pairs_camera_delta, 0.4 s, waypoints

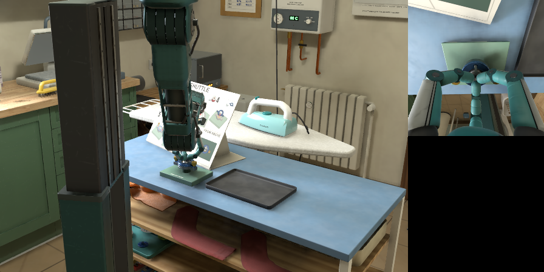R -63 82 1682, -1 94 33, 36 31 -88, 6, tips 0 -13 137, 9 5 137, -9 5 137. Base. Camera 691, 1 -95 -32

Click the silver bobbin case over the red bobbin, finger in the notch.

position x=-1 y=-31 z=-46 rotation rx=-1.2 ry=+0.0 rz=-0.1 grip=+57 thumb thumb_x=+0 thumb_y=-26 thumb_z=+7 index index_x=+25 index_y=+14 index_z=+7 middle middle_x=-25 middle_y=+14 middle_z=+7 | base forward=+0 left=+0 turn_left=+0.0
